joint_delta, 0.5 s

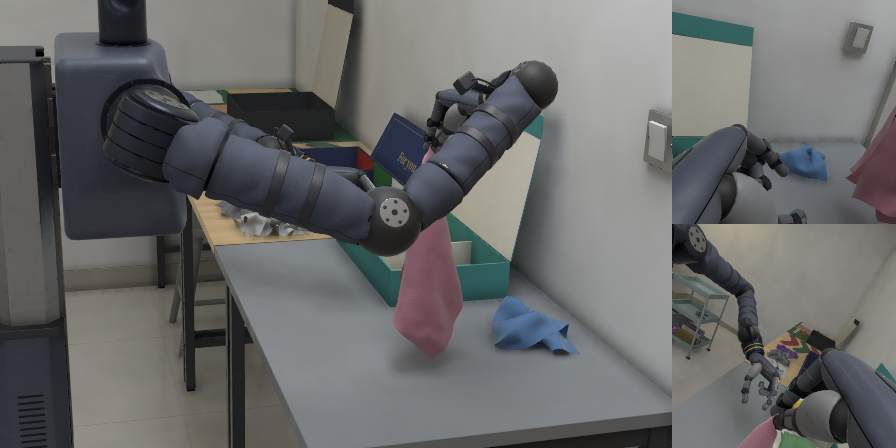R joints 67 15 -30 69 108 -103 -44, 527 -44 1168, -31 36 -88, -16 89 42, 0, tips 11 44 125, 19 50 125, 6 45 63, -10 43 56, -22 42 51. L joints 30 72 -59 128 -1 -20 118, 475 154 991, 23 -75 -62, -96 -9 -26, 22, tips 15 -21 124, 15 -73 125, 6 -44 74, -10 -40 66, -22 -39 60. Torso joints 742. Base. Camera -38 -1567 1556, 25 92 -31, 97 -25 2

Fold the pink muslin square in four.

R500500500499500500500501t505520493i501482492m500499500r500500499l501499500 L500500500500500500500499t500501500i500500500m500500500r500500500l500500500 B500500500
